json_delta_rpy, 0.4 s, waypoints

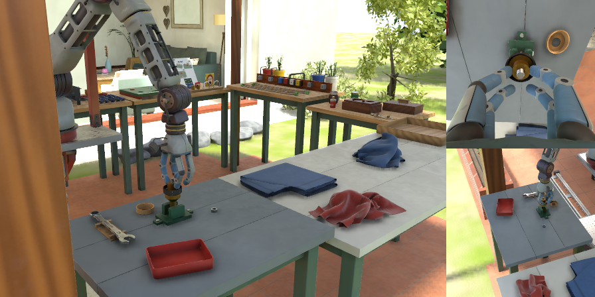R 670 195 120, 1 0 -100, -100 -6 -1, 26, tips 19 -20 148, 18 22 148, -18 17 147, -18 -18 147. Camera 1692 -491 590, -73 62 -29, 65 76 0

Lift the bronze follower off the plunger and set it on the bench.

{"arm": {"position": {"x": -0.2, "y": 0.0, "z": -0.6}, "grip": 0.07, "thumb": {"thumb_x": 0.0, "thumb_y": 16.9, "thumb_z": -7.2}, "index": {"index_x": 0.0, "index_y": -23.3, "index_z": -9.6}, "middle": {"middle_x": 0.0, "middle_y": -19.5, "middle_z": -8.6}, "ring": {"ring_x": 0.0, "ring_y": 19.0, "ring_z": -8.1}}}
